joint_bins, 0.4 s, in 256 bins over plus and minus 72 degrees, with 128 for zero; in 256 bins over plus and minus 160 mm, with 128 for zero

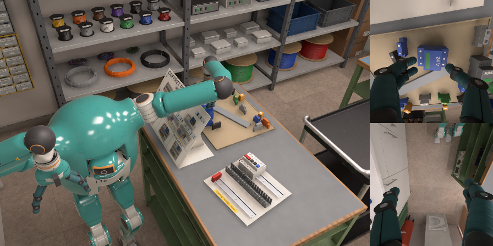R joints 140 78 -73 99 128 -116 -28, 377 -225 385, 0 0 -100, 0 100 0, 126, tips 0 -75 146, 12 74 147, -12 74 147. L joints 123 74 96 109 73 75 6, -19 630 106, 0 0 -100, -95 31 0, 57, tips 0 37 145, 12 -37 147, -12 -36 146. Torso joints 440. Base. Camera 1054 -276 1215, -60 43 -67, 56 83 2

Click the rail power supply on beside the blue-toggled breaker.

128 128 128 128 128 128 128 255 128 128 128 128 128 128 128 128 128 128 129 130 128 129 127 128 115 128 128 128 128 128 128 128 128 128 128 128 128 128
